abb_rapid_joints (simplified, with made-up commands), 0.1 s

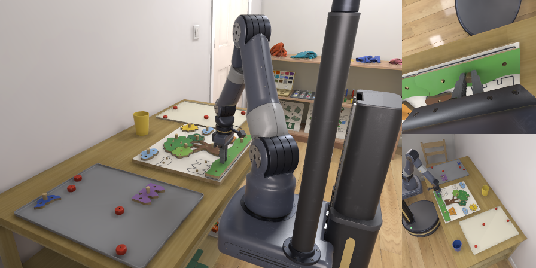R joints 47 36 108 0 36 -47, 309 -266 870, 0 0 -100, 0 100 0, 15. Torso joints 514. Base. Camera -75 774 1449, 39 -83 -39, -90 -43 1
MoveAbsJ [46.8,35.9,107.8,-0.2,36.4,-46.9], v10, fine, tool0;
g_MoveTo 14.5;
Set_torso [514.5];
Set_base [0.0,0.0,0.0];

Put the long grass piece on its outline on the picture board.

MoveAbsJ [46.9,36.5,108.0,-0.2,35.4,-46.8], v40, fine, tool0;
g_MoveTo 0.0;
Set_base [0.0,0.1,0.0];
